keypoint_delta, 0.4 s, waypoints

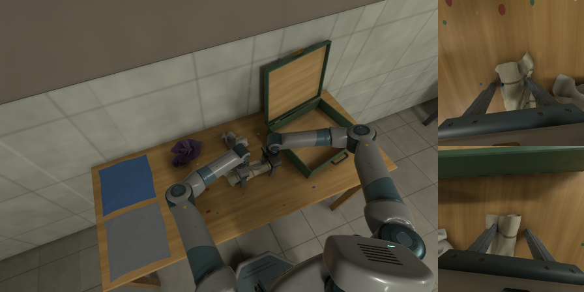R 223 1155 591, 0 100 0, 36 0 -93, 79. L 62 1153 534, 0 100 0, -36 0 93, 89. Base. Camera 1168, -3 84 54, 100 4 0

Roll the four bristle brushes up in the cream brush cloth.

R498499505498500505501499496 L497500506500501502503499493 B500500500
